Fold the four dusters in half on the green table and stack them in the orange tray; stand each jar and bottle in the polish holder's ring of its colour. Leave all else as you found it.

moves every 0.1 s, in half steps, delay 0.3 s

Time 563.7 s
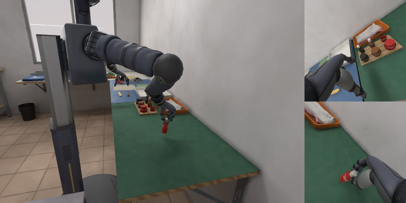C519 R520600458500600500588500547011t515534624i524563626m506557624r490543556l478542551e511517374 L432580585500600500410500457096t515511623i524399626m506396626r490460566l479461559e336501583

R490492552501490498500
R488494563499490497500
R485494572499488497500
R484494581501484498500e528514575
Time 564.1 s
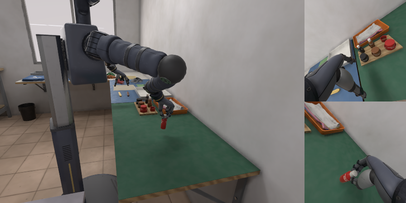C519 R518598467501600500585499553011t515534624i524563626m506557624r490543556l478542551e515518382 L432580585500600500410500457096t515511623i524399626m506396626r490460566l479461559e336501583

R482494589501484498500e527512584
R479494597502484497500e523514591
R477494601502482497500e517514592
R478494603502482497500e512510596
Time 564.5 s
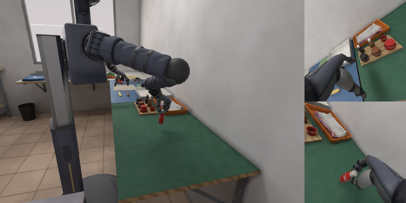C519 R515596485503600500579497561011t515534624i524563626m506557624r490543556l478542551e522521398 L432580585500600500410500457096t515511623i524399626m506396626r490460566l479461559e336501583

R478494603502482497500e505508596
R478496603501482498500e499506595
R477496601501484498500e494504592
R480496595502486497500
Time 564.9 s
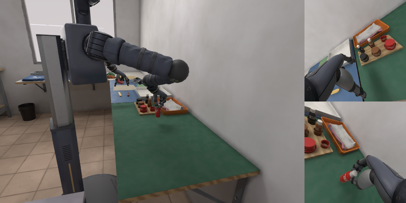C519 R509595511506600502568495573011t515534624i524563626m506557624r490543556l478542551e524524420 L432580585500600500410500457096t515511623i524399626m506396626r490460566l479461559e336501583

R482496589502486497500
R482498580501488498500
R486498571501492498500t502517494i497486495m500496499e484498562
R486498562501494498500
